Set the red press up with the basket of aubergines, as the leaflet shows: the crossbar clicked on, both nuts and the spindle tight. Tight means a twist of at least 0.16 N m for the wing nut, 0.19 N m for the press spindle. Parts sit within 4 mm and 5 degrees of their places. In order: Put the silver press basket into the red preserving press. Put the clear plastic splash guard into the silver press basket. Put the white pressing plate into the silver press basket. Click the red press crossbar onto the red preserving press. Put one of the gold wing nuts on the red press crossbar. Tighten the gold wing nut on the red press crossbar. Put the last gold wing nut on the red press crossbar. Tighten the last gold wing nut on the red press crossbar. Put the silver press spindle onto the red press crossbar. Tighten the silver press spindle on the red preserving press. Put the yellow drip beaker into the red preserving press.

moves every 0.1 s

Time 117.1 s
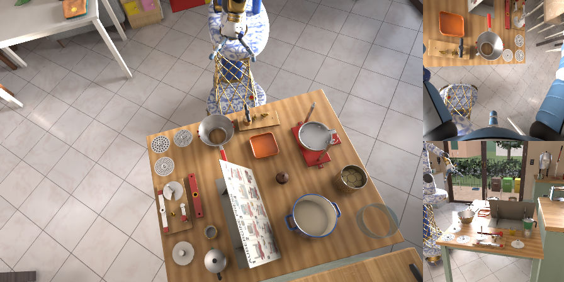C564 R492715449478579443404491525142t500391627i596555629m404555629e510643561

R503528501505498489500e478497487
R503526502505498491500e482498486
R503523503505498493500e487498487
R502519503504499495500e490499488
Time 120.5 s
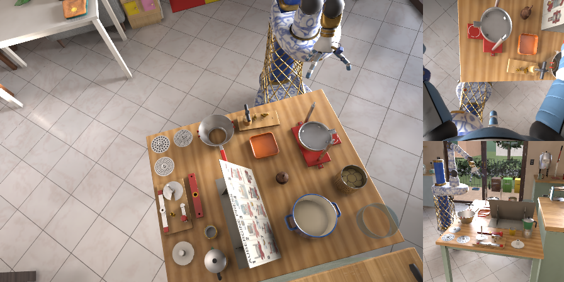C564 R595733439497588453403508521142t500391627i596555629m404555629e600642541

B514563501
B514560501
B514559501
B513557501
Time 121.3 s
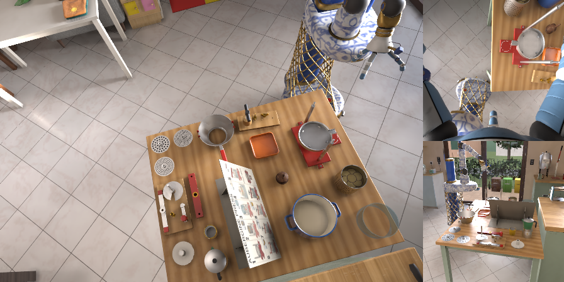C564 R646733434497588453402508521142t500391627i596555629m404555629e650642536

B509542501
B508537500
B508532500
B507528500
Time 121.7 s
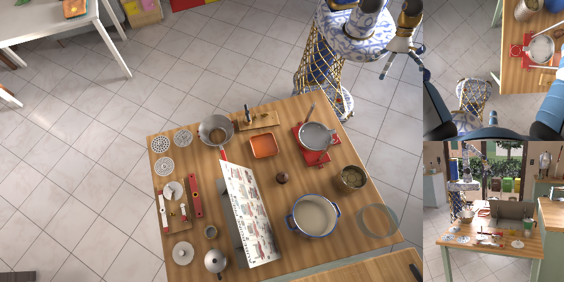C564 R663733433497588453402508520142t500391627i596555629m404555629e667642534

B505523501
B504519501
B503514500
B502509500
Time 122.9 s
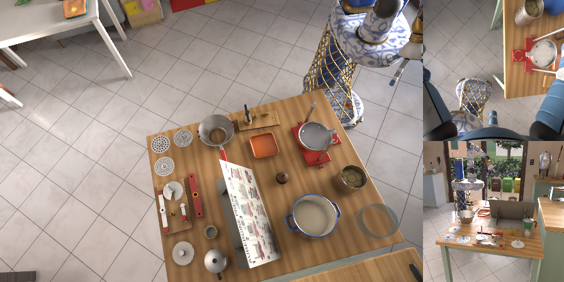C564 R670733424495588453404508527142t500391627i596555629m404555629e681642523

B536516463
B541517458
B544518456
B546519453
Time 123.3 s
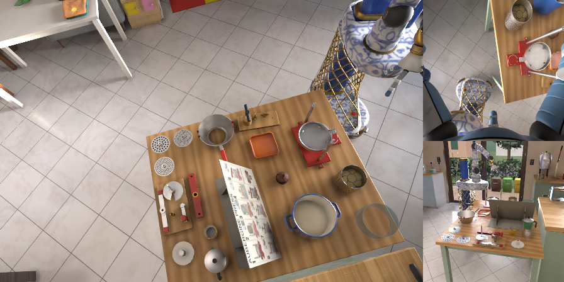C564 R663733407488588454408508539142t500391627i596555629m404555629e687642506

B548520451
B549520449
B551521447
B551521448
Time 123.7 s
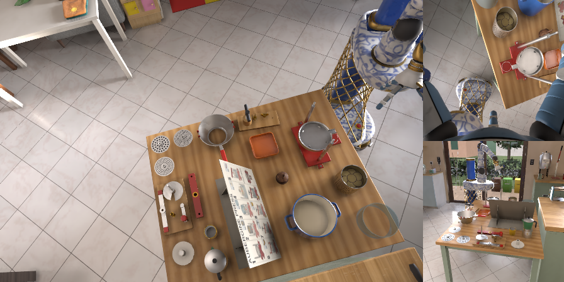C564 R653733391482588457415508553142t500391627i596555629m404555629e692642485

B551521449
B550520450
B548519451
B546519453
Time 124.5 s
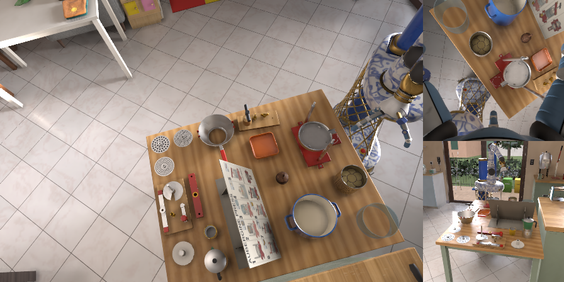C564 R628733364471588463433508574142t500391627i596555629m404555629e692642444

B528512471
B522510477
B517508482
B512506487
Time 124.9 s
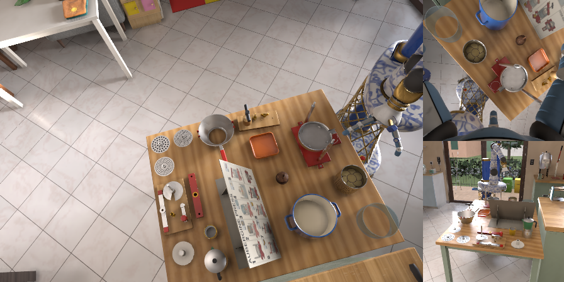C564 R621733359468588466438508578142t500391627i596555629m404555629e690642434

B507503493
hold
hold
hold
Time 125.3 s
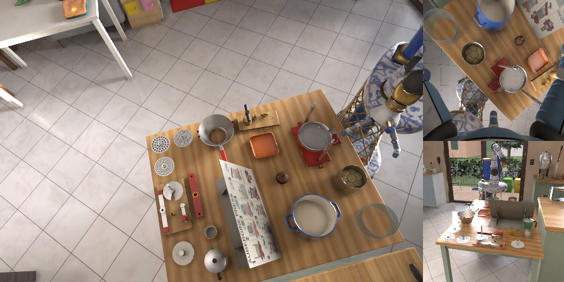C564 R619733358468588466439508579142t500391627i596555629m404555629e689642432

hold
hold
hold
R501507496501500499500t500505504i495497504m505497504
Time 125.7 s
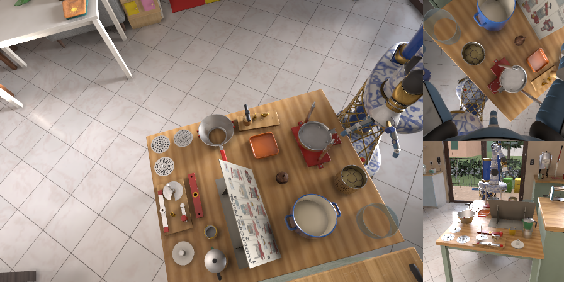C564 R619733358468588466439508579142t500391627i596555629m404555629e689642432

R502516491503500497500t500511509i490494507m510494507
R503527485504500496500t500512510i489494508m511494508
R505536481504500495500t500512509i490494507m510494507
R507543478503499495500t500512508i491495507m509495507
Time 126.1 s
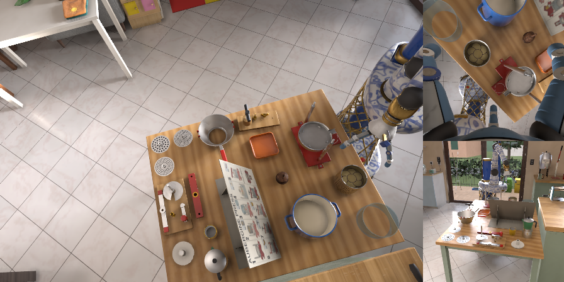C564 R621747351474592471440508580142t500406639i583548638m417548638e681643423

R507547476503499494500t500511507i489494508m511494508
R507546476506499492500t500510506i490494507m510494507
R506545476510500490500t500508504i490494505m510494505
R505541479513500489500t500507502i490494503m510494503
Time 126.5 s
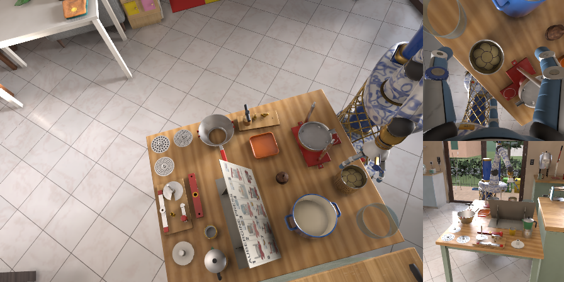C564 R624766341486597483440506580142t500418646i571541645m429541645e667649404

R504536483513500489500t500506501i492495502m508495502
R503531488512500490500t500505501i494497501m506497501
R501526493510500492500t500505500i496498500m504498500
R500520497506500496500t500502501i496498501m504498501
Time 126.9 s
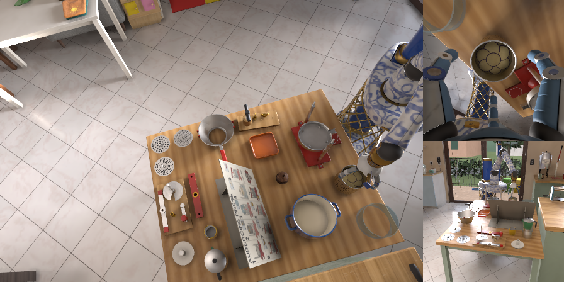C564 R626778337498600498441501580132t500425647i564537647m436537647e658660388

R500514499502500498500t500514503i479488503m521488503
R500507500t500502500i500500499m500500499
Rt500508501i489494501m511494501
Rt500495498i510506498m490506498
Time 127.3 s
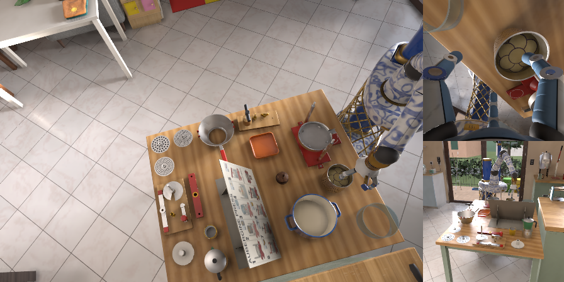C564 R626782336500600500441500580114t500432648i555532648m445532648e656663386

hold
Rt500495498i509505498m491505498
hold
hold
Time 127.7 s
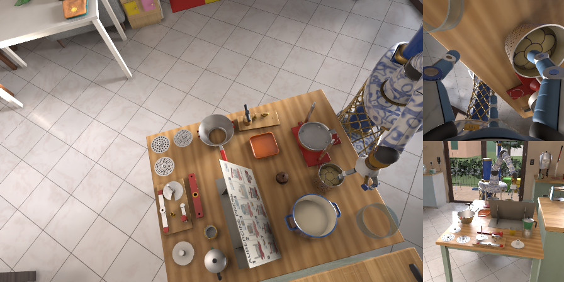C564 R626782337500600500441500580128t500428647i562536647m438536647e656663386

R500493500
R499485500
R495479501
R490478502
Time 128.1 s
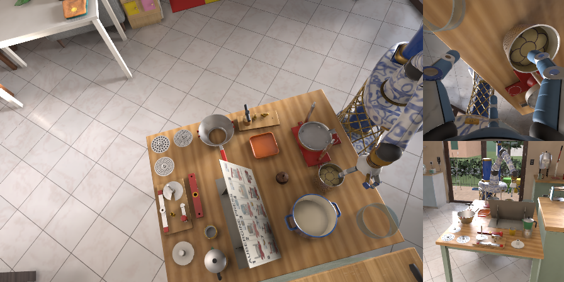C564 R625777337500600500441500580129t500428647i563537646m437537646e657660388

R482485502
R475496503
R469510504
R466518505e476516496
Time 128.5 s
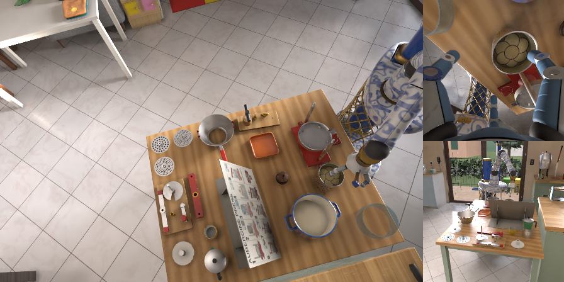C564 R613776338500600500441500580129t500428647i563537646m437537646e653662389

R469520505e477517496
R474517504e482515497
R482511503e488510498
R489507502
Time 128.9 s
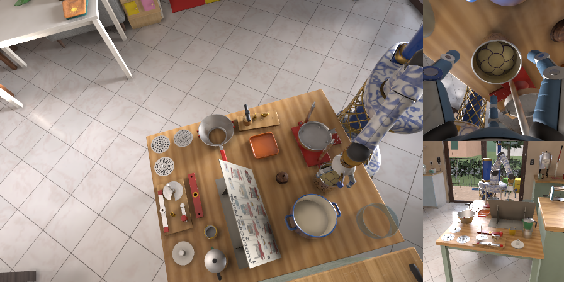C564 R604782340500600500441500580129t500428647i563537646m437537646e645668387

hold
R499501500
hold
hold
R499507500
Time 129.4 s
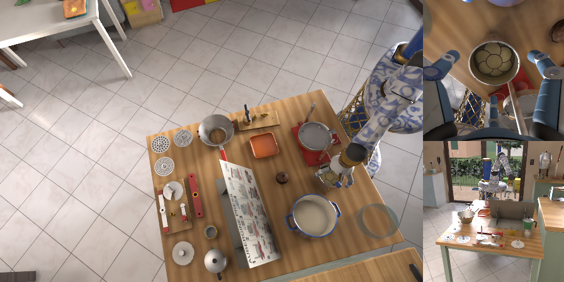C564 R602783340500600500441500580129t500428647i563537646m437537646e644669387

R499514500
R500519499
R500520500
R500518500
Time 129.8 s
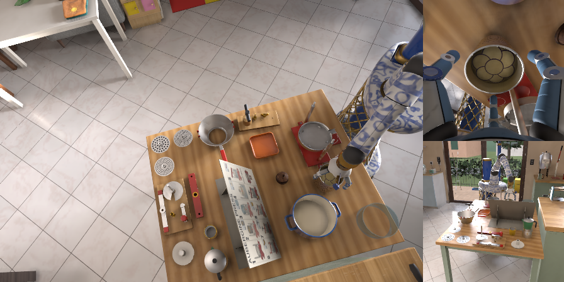C564 R602790340500600500441500580129t500428647i563537646m437537646e642673384

R500515500t500505500i497498500m503498500
R500510500t500511500i493495500m507495500
R500505500t500513500i489494500m511494500
Rt500508500i489494500m511494500
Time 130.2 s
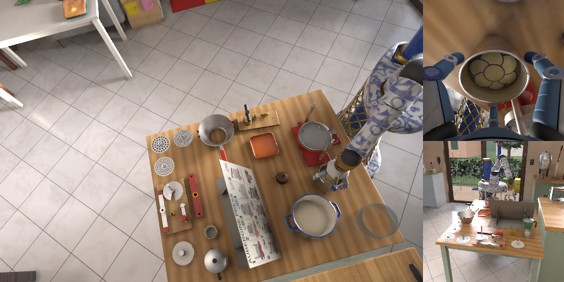C564 R602795340500600500441500580112t500438647i556532646m444532646e640675383

Rt500504500i490494500m510494500
Rt500499501i492495501m508495501
Rt500514501i473485498m527485498
Rt500530498i456476490m544475490
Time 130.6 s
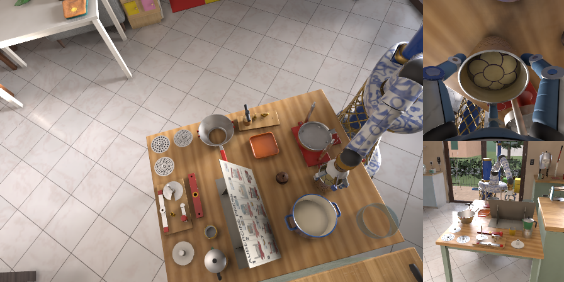C564 R602795340500600500441500581104t500440647i552529647m448529647e640675383

R501500500t500536495i451473485m549473485
R501499500
R500491500t500534495
R499481500
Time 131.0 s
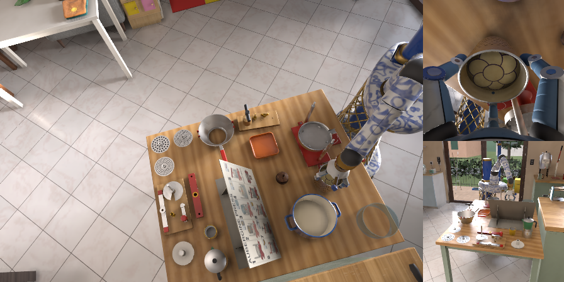C564 R602794340500600500441500580102t500441647i551528647m448529647e641675383

R499466500
R499454500
R499446500500499500500
R500444500
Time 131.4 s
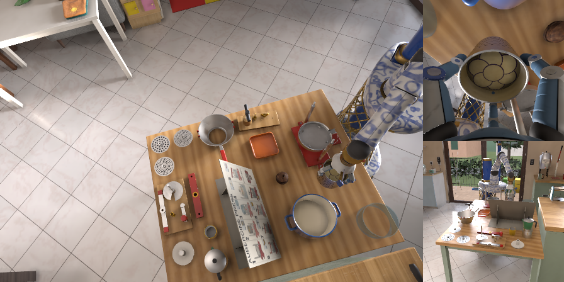C564 R602774340500600500440500580102t500441647i551528647m448529647e646667388

R500443500e513481517
R500443500501499500500e512483516
R499443500
R499443499
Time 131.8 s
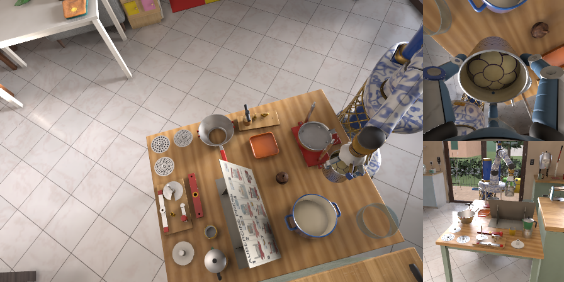C564 R602751340500600500439500579102t500441647i551528647m448529647e651659395

R500443499
R500443500500499500500
R499443502i452474485m548472485
R498444506
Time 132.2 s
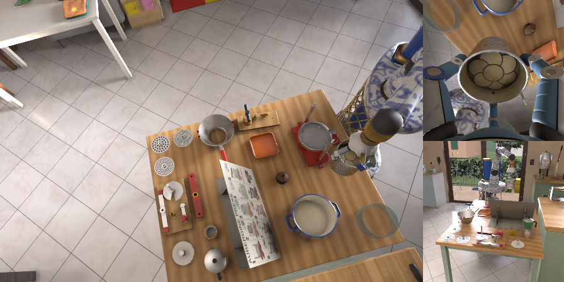C564 R602727340500600500438500578102t500441647i551528647m448529647e656655399

R497448515500499500500
R495452524
R493462536
R491473544
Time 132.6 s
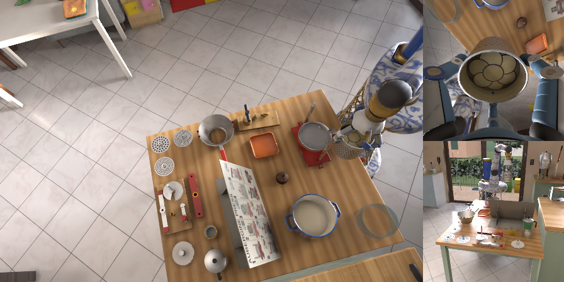C564 R599710352499600500437500578102t500441647i551528647m448529647e659651405

R490484550500499500500
R489492553
R489502553501499499500
R490511550
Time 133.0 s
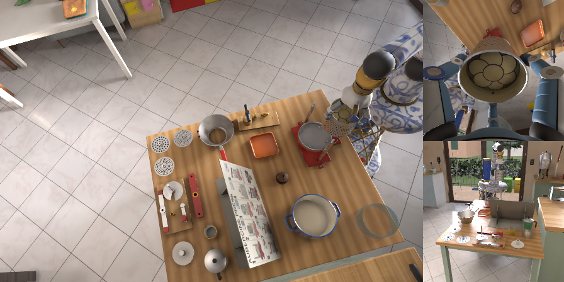C564 R594709374500600500436500577102t500441647i551528647m448529647e663647415

R492523544500499500500
R493533536500499500500
R496542525
R497548515501499500500
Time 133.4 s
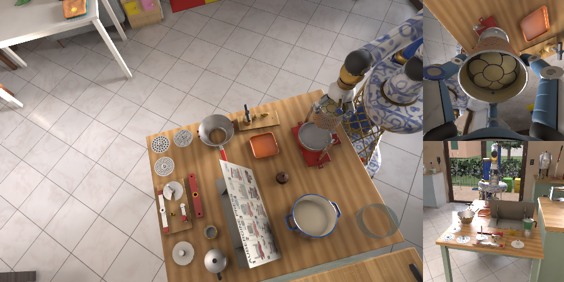C564 R591726388500600500435500576102t500441647i551528647m448529647e665646419

R500550506
R501551502500499500500
R501551500
R501549499e481508495
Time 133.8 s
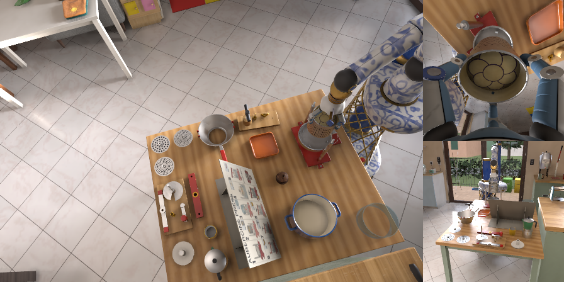C564 R591746389500600500434500575102t500441647i551528647m448529647e659648417

R501543500500499501500
R501536500
R501524500
R501514500
